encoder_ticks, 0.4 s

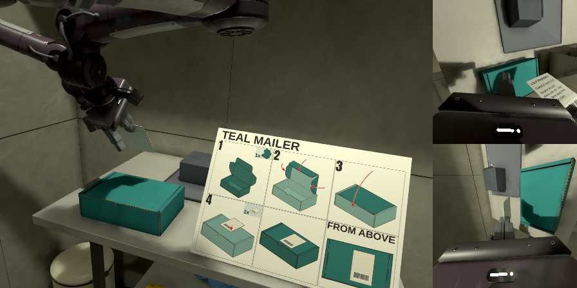R joints 91 36 -101 123 -76 -50 84, 498 -99 251, 71 0 -71, -71 0 -71, 0. L joints 89 22 -112 78 -38 10 -43, 578 -13 158, 16 -47 -87, -28 -86 42, 0. Torso joints 841. Base. Camera -105 -490 454, 91 25 -32, 28 -96 7
3079,2462,898,3447,1180,1477,3001,0,3063,2293,771,2935,1611,2161,1558,0,841,0,0,2048

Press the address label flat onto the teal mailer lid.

3080,2458,899,3455,1166,1475,3018,0,3066,2301,772,2951,1611,2154,1561,0,841,2,-1,2048
